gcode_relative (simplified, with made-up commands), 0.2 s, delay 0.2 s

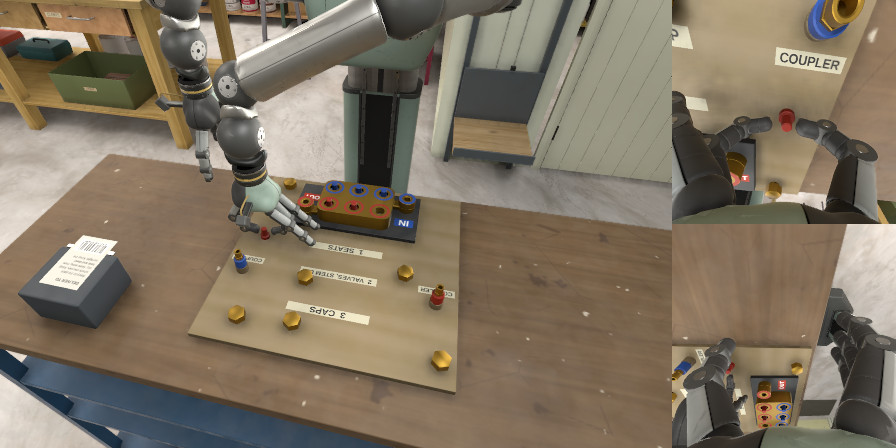R 385 -289 122, -5 -1 -100, -99 -14 5, 116, tips 0 -68 145, 23 66 146, 0 66 147, -23 66 147. L 503 -146 27, -1 3 -100, 6 -100 -3, 24, tips 0 22 129, 23 -102 129, 0 -20 131, -23 -101 131. Base. Camera 1013 140 618, -68 -18 -71, -24 97 -2

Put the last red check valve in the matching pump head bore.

T1 G91 G1 X0.0 Y0.0 Z0.0 A0.0 B0.0 C0.0 S116.8
T2 G91 G1 X0.0 Y0.0 Z0.0 A0.0 B0.0 C0.0 S11.5
T2 M100 (thumb) 0.0 -1.3 0.0
T2 M100 (middle) 0.0 2.7 0.0
